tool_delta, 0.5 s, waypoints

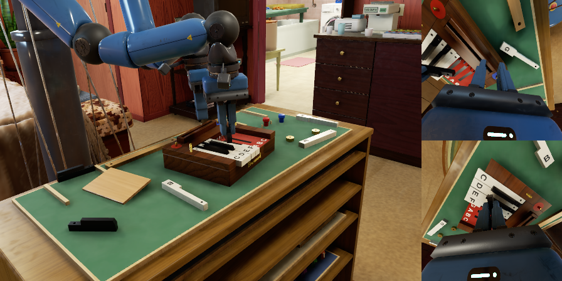R 25 304 806, 3 100 -1, -99 3 -15, 9. L -39 314 957, 5 100 -8, -13 8 99, 27. Base. Camera 423, -2 38 92, 100 5 0

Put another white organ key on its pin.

R468477503500501411491 L513532499498500396500 B500500500
